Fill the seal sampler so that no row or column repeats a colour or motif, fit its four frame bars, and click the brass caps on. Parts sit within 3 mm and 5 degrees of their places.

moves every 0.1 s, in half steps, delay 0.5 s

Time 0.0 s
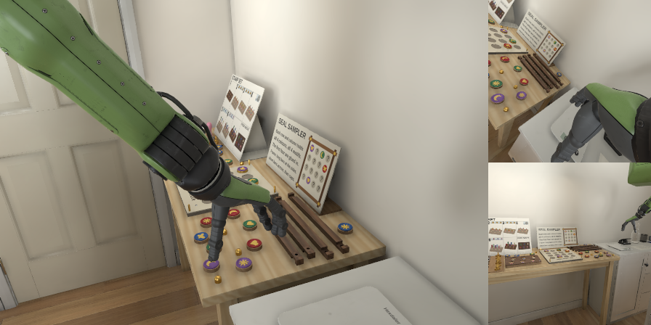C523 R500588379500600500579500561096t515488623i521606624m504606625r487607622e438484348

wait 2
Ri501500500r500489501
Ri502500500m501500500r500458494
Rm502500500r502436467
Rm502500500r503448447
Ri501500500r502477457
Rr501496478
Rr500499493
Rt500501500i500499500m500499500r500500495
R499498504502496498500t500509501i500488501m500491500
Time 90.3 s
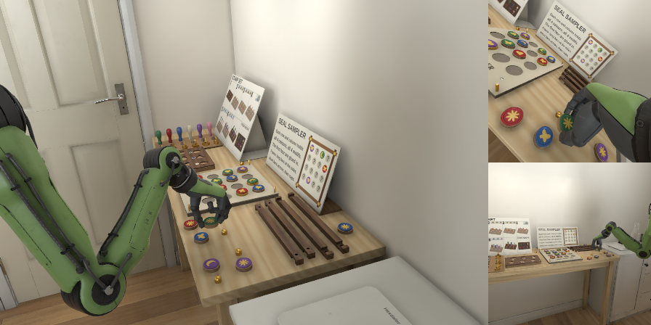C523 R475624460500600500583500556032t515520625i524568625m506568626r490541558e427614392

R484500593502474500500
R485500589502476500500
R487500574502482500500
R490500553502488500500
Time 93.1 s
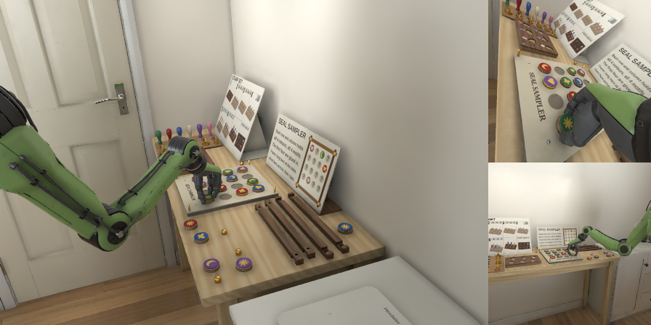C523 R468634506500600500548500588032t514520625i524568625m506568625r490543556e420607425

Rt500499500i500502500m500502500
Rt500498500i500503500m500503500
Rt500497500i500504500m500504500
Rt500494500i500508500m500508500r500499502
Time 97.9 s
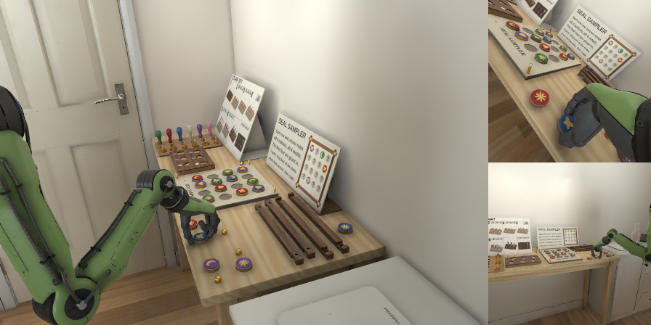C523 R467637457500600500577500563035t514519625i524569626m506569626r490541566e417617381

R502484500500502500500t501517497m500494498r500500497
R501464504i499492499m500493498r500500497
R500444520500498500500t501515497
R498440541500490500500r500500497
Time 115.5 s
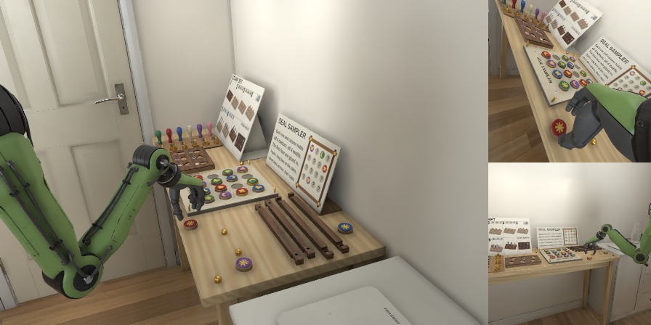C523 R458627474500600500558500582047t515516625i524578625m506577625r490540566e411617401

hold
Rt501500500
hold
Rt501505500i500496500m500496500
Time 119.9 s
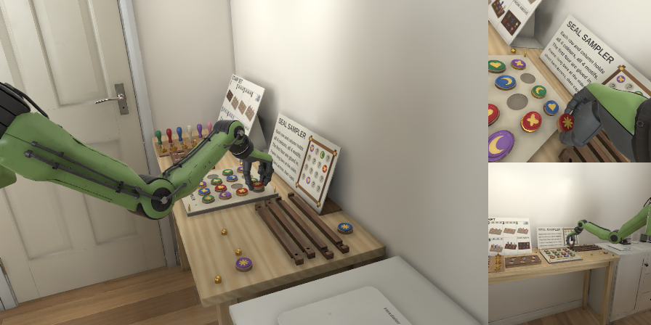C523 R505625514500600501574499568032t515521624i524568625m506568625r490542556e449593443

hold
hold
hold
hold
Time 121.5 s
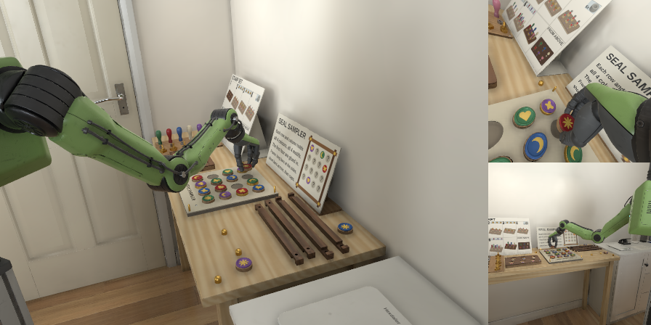C523 R498627545500600500565500576032t514521624i524568625m506568625r489543556e450594462

R500500500
hold
hold
R500506500
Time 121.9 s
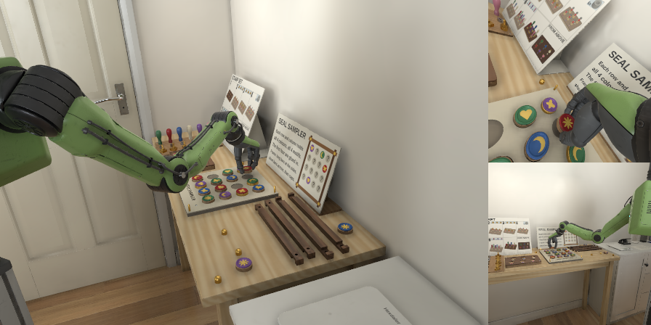C523 R498629545500600500565500576032t514521624i524568625m506568625r489543556e450594462

R502514502500498500500
R500516502
R500512502
R500512500
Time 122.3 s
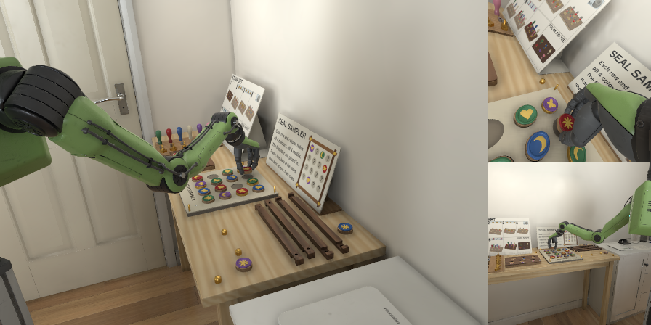C523 R498629545500600500565500576032t514521624i524568625m506568625r489543556e450594462

R500510500
hold
R500502500
hold
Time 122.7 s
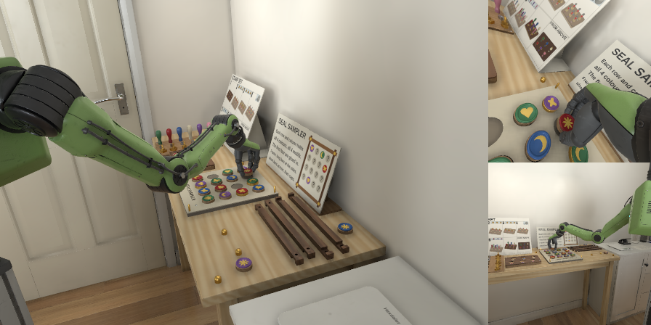C523 R499632546500600500565500576032t514521624i524568625m506568625r489543556e450594462

hold
hold
Rt501507499i499496499m500496499
Rt501500500i500499500m500499500
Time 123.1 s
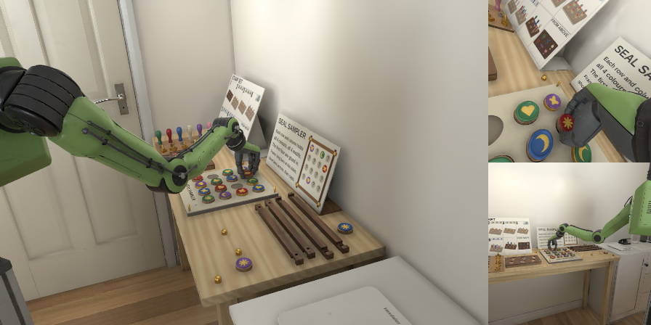C523 R499634546500600500564500576032t514521624i524568625m506568625r489543556e450594462

Rt500499500i500502500m500502500
Rt500498500i500503500m500503500
Rt500497500i500504500m500504500
Rt500495500i500507500m500507500r500499502
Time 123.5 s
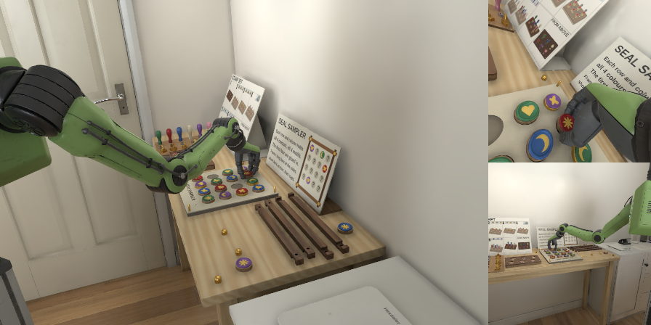C523 R499634546500600500564500576032t514521624i524568625m506568625r489543556e450594462

Rt500498500r501498506
Rr501497507
Rr501498506
Rr500499505
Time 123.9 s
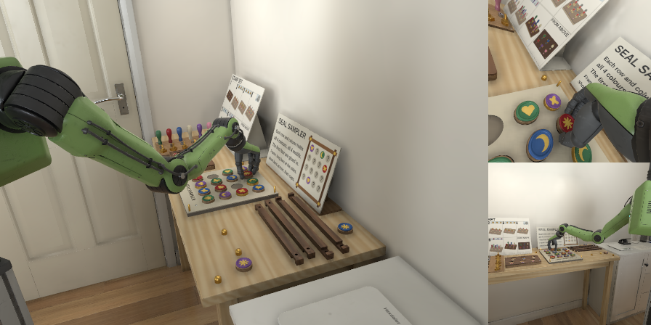C523 R499634546500600500564500576037t514518624i524571625m506570625r489543556e450594462

R500488498500500500500
R501466494500502500500
R507456472500508500500
R516460440500518500500
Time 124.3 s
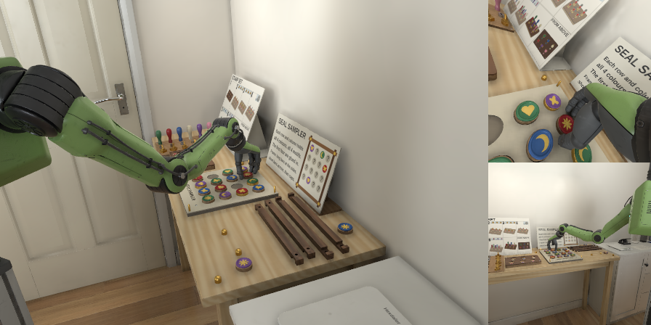C523 R499634546500600500565500576046t514515624i524577625m506577625r490540562e450594462

R525474413500526500500
R529486400500532500500
R530498398498534500500
R528502398498536500500
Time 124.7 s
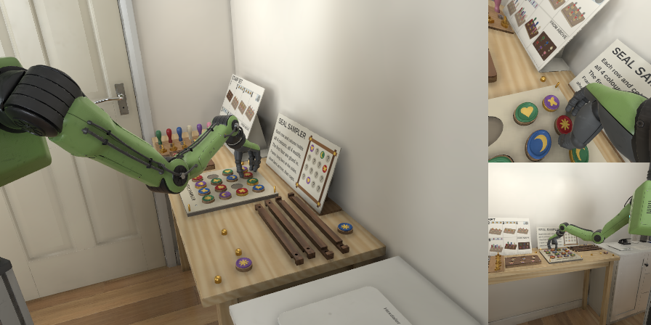C523 R499629544500600500566500575046t514516624i524577625m506577625r490540566e451595460

R527500403498536500500
R528500408498536500500
R529500412498538500500
R529500421498538500500
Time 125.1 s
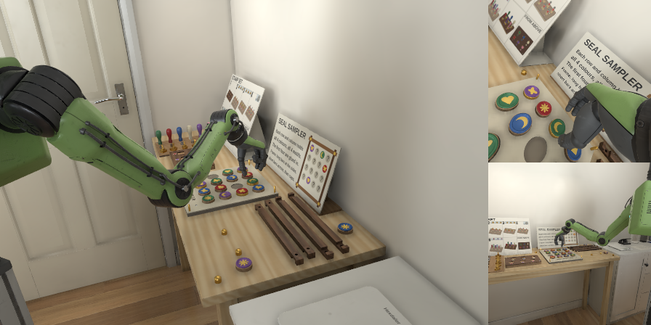C523 R505624525500600501580499560046t514516624i524577625m506577625r490540566e455601445

R531500430498536500500
R536500437498536500500
R542500446498536500500
R549500449498538500500
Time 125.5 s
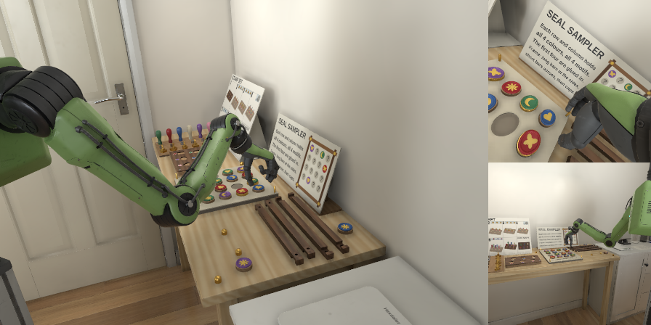C523 R511624505500600500593500536046t514516624i524577625m506577625r490540566e461602430

R554498452500538500500
R558498455500536500500
R563498457500536500500
R566500454500536498500
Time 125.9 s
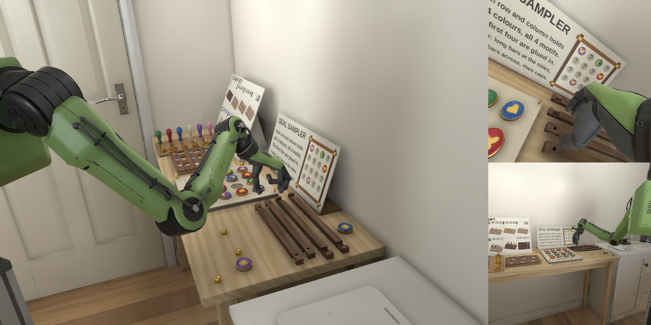C523 R518624490500600500600500509046t514516624i524577625m506577625r490540566e466599423

R570500451500536498500
R577498447500536498500
R583498444500532498500
R584498442500526498500
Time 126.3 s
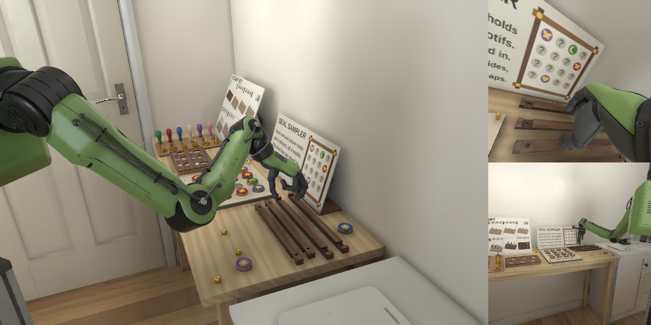C523 R530624481499600500598501481046t514516624i524577625m506577625r490540566e472594422

R577498446500518498500
R562498455500510498500
R539502472
R516510489
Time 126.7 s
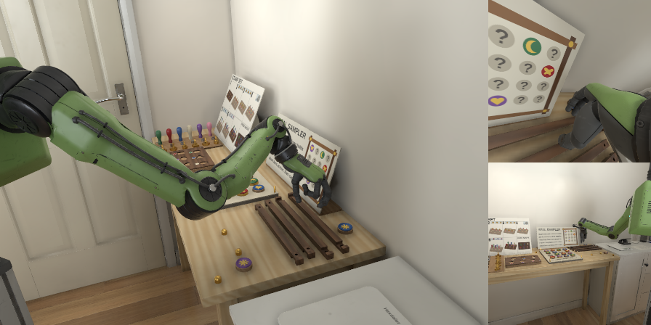C523 R547624470500600500589500455046t514516624i524577625m506577625r490540566e479587424

R502512498
R498512498500498500500
R500508500
R500504500
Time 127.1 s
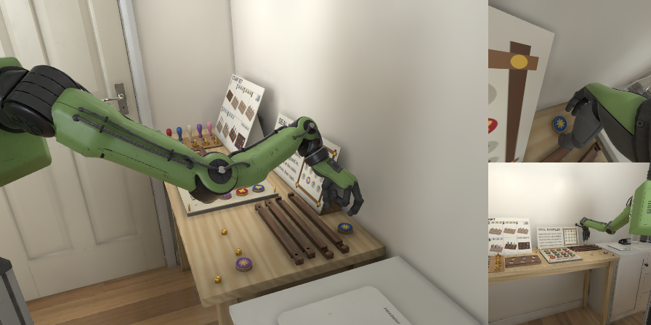C523 R562624460500600500583500444046t514516624i524577625m506577625r490540566e484580426

hold
R498500500
hold
hold
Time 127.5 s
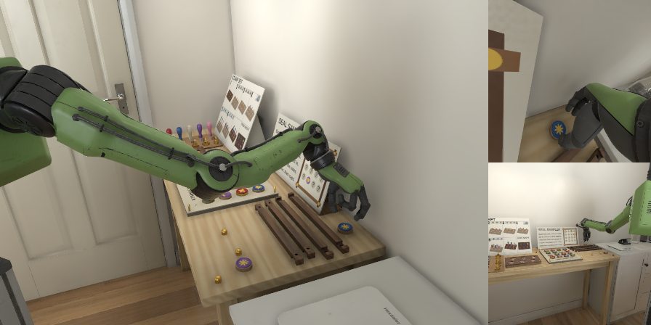C523 R563627459500600500584500445046t514516624i524577625m506577625r490540566e483580426

hold
R498522500500496500500t501498500i500502500m500503500
R498544498500492500500
R498550498500490500500
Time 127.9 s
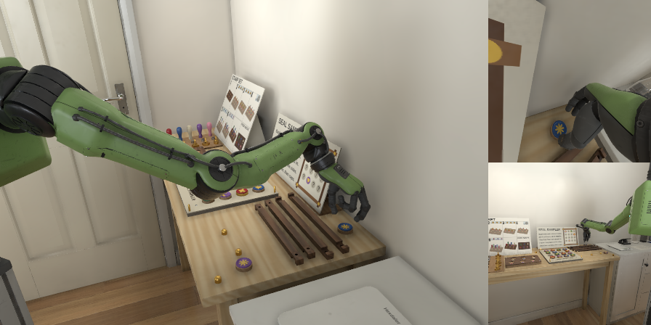C523 R563627459500600500584500445046t514516624i524577625m506577625r490540566e483580426

R500542498500490500500
R500524500
hold
hold
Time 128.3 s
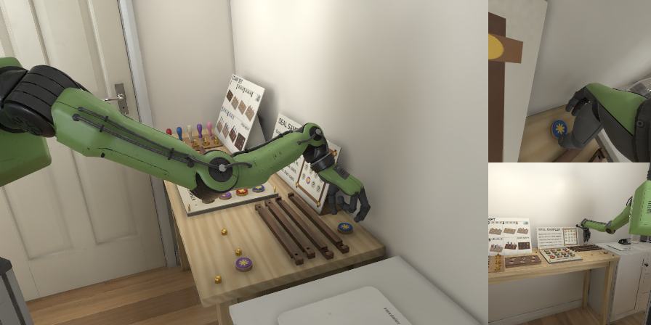C523 R563631459500600500585500447048t515515624i524578625m506578625r490540566e482582426

hold
Rm501499500
Rt500506500i500495500m501495500
hold
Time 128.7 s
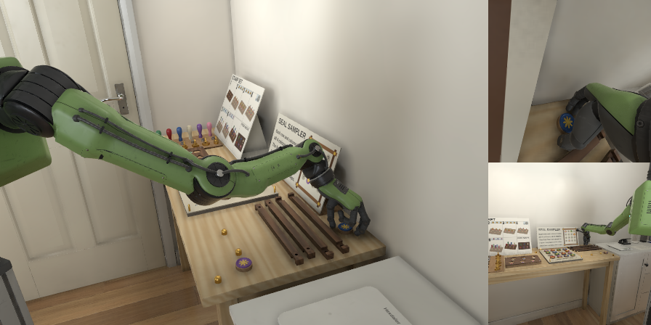C523 R563637459500600500587500452050t515514624i524579625m506580625r490540566e481583426

Ri500495500m500495500
Rt500505500i500495500m500495500
R500502500i500495500m500495500
Rt500505500i500495500m500495500
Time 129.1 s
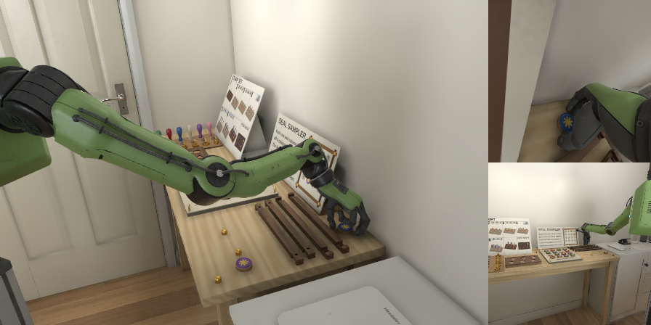C523 R563637459500600500587500452050t515514624i524579625m506580625r490540566e481583426

Rt500505500i500495500m500495500
Rt500501500i500495500m500498500
Rt501505499i500499499
Rt501511498i499497499m499497499r500501498
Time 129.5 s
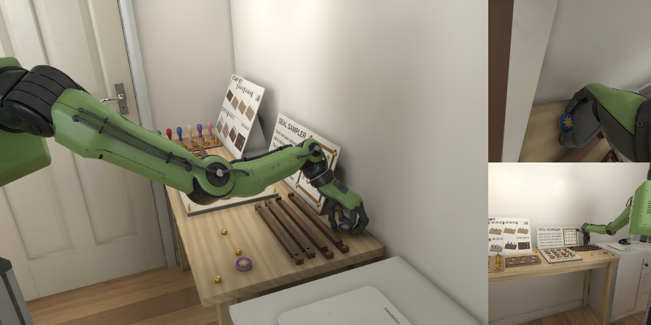C523 R563637459500600500587500452039t515519625i524573625m507573625r490540566e481583426

Rt502517497i499495499m499494498r500500497
Rt501516497i499493499
R498490498500502500500t501516497i499492499m500492498r500500497
R498470500500508500500i499491498r500500497
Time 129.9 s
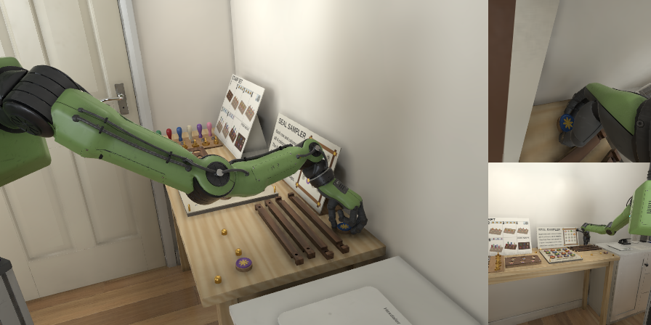C523 R563637459500600500587500452035t515519625i524569626m507570626r490540566e481583426

R489448508500510500500
R468436523500508500500i499492498r500500497
R444448538500500500500
R427472552500486500500
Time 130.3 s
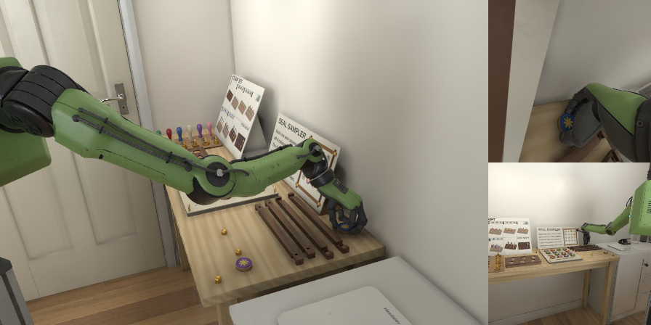C523 R563637459500600500587500451033t515521624i524569626m506570625r490540563e481583426

R418492558498476502500r500501498
R422500557498468502500
R427502554500466502500
R433502551500464502500r500501499
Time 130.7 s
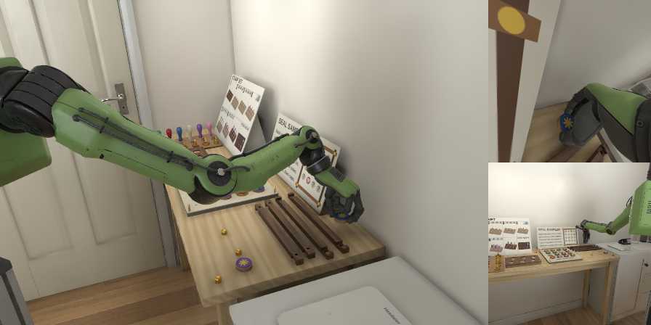C523 R558626462500600500585500447033t515521625i524569626m506569626r490540559e481584425

R436502548500464502500
R438502547500464502500
R440502545500464502500t500516497r500501499
R442502545500464502500
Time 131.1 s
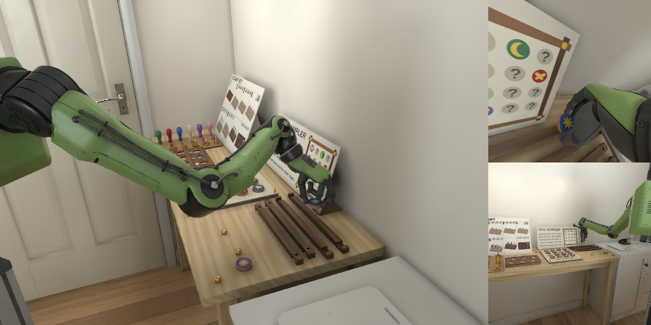C523 R541624474500600499593499464033t515521625i524569626m506569626r490541557e475591422

R442502545500466502500
R442500545500466502500
R444500546500464500500
R445502548500464500500
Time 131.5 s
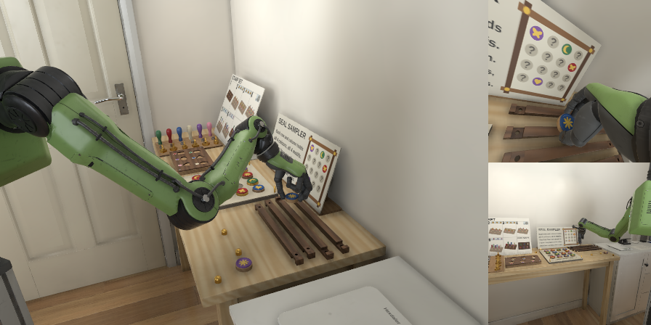C523 R528624483500600499600500490033t515521625i524569626m506569626r490542556e469597422

R445502552500466502500
R446500556500466502500
R449500559502464500500
R450502563502464500500
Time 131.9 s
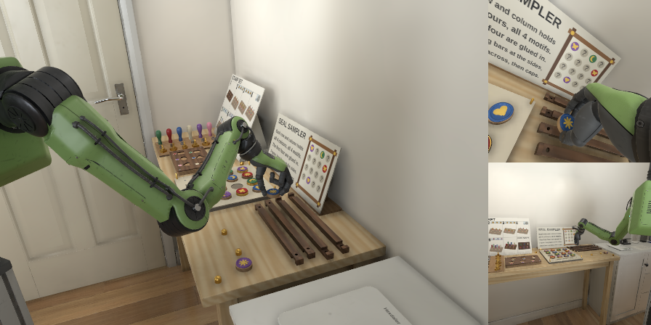C523 R515624492500600499599500517033t514521625i524569626m506569626r490543556e463602424

R449500568500466500500
R447500570500466502500
R443500571502466500500
R441500573502464500500
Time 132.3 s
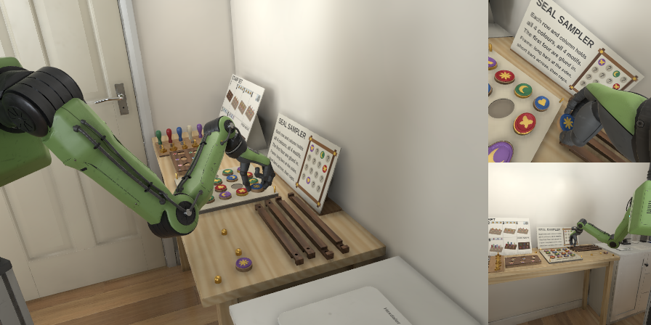C523 R503624503500600499591501542033t514521625i524569626m506569626r490543556e456605430

R440500576500464500500
R439502580500466500500
R437502582502466502500
R439500580502468500500
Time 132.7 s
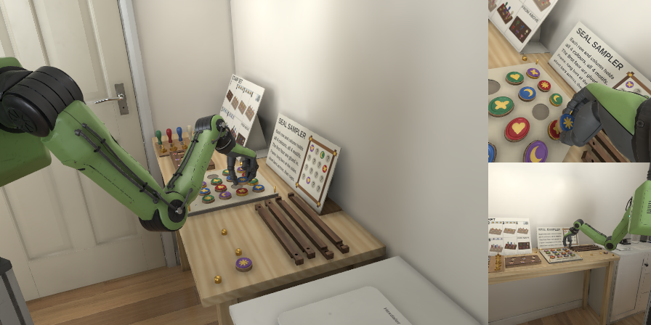C523 R492624518500600499576501565033t514521625i524569626m506569626r490543556e448607441

R445498570500472500500
R454500556500478500500t502515497m500492497
R469506537502488500500
R485516515
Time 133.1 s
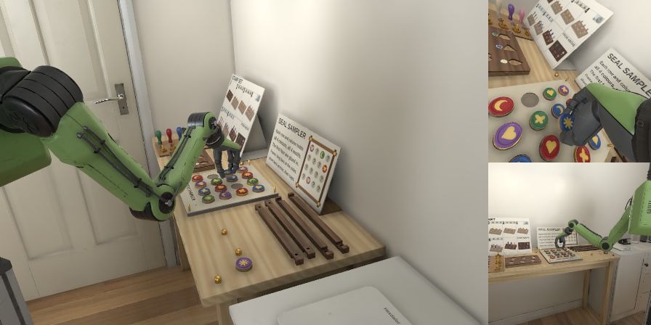C523 R479625535500600500556500583033t514521625i524569626m506569626r490543556e439605454

R496520503500500500500
R500520500500500500500
R498514500
hold
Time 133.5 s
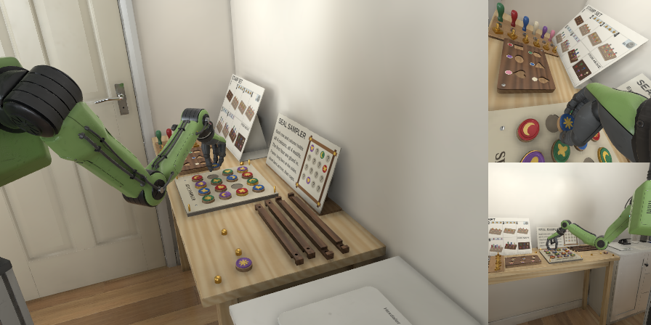C523 R468625548500600500539500592033t514521625i524569626m506569626r490543556e433601463

R500502500
hold
hold
hold
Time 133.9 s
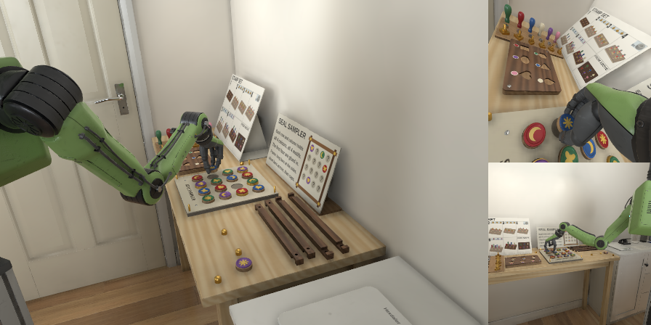C523 R467629550500600500538500593033t515521625i524569626m506569625r490543556e432602462

R500504500
R502510502
R502514502
R500514500
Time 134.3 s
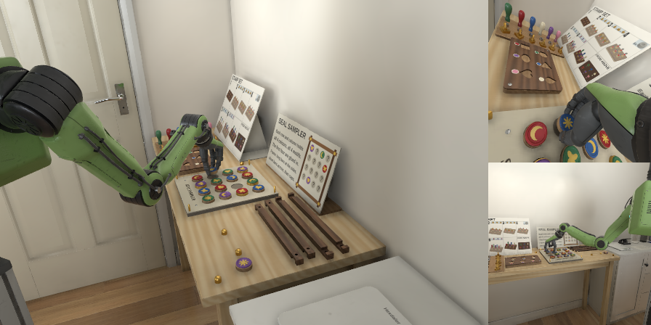C523 R467630550500600500538500592033t515521625i524569626m506569625r490543556e432602462

R500512500
R500508500
R500506500
hold
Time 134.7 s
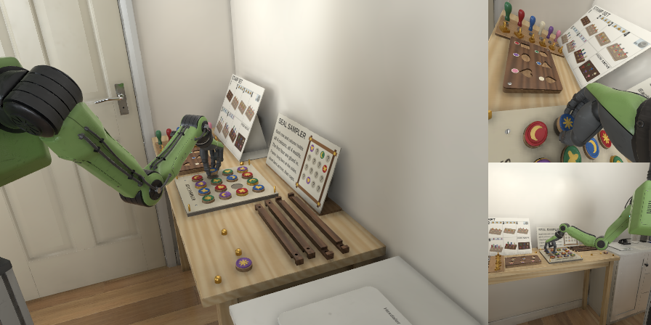C523 R468631550500600500538500592033t515521625i524569626m506569625r490543556e432602462

R500502500
hold
hold
hold
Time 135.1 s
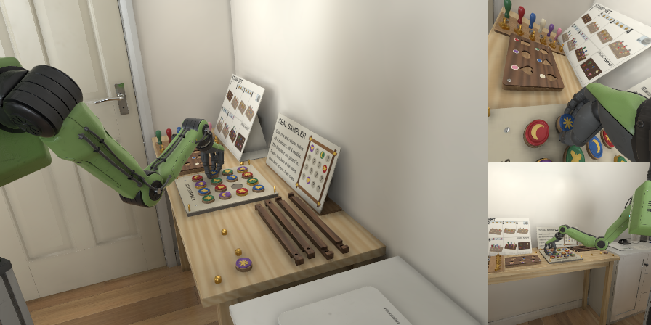C523 R468633550500600500538500592033t515521625i524569626m506569625r490543556e432602461

Rt500508499i499496499m500496499
Rt500501500i500499500m500499500
Rt500499500i500502500m500502500
Rt500498500i500503500m500503500
